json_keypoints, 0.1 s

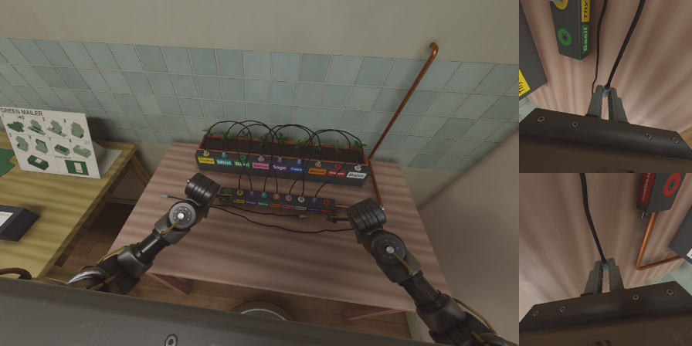R 448 -295 77, 27 -33 -91, 96 16 22, 11. L 471 254 77, 26 24 -93, -97 7 -25, 12. Base. Camera 124 10 733, 62 8 -78, 12 -99 0
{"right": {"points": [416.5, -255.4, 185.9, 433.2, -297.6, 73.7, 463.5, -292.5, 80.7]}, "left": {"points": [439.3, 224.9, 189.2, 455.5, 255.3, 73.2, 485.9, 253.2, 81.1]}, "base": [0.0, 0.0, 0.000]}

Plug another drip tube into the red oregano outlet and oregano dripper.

{"right": {"points": [406.8, -261.6, 222.6, 440.5, -293.1, 111.3, 459.5, -291.8, 118.6]}, "left": {"points": [423.8, 229.4, 226.6, 456.1, 241.9, 111.3, 475.0, 244.0, 118.6]}}
